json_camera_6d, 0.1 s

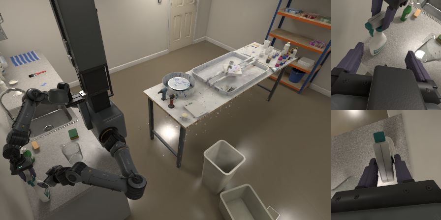R -787 388 1142, 9 84 54, -84 36 -41, 37. L -651 369 1089, -78 21 60, 36 -63 69, 94. Base. Camera 1324, 2 -73 -68
{"right": {"position": [-0.787, 0.388, 1.142], "rotation": [0.542, 0.415, -0.731, -0.836, 0.360, -0.415], "gripper": 0.037}, "left": {"position": [-0.651, 0.369, 1.089], "rotation": [-0.515, -0.752, -0.410, 0.363, -0.625, 0.691], "gripper": 0.094}, "base": [0.000, 0.000, 0.000]}

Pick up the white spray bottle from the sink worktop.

{"right": {"position": [-0.787, 0.388, 1.142], "rotation": [0.542, 0.415, -0.731, -0.836, 0.360, -0.415], "gripper": 0.000}, "left": {"position": [-0.651, 0.369, 1.089], "rotation": [-0.515, -0.752, -0.410, 0.363, -0.625, 0.691], "gripper": 0.094}, "base": [0.000, 0.000, 0.000]}
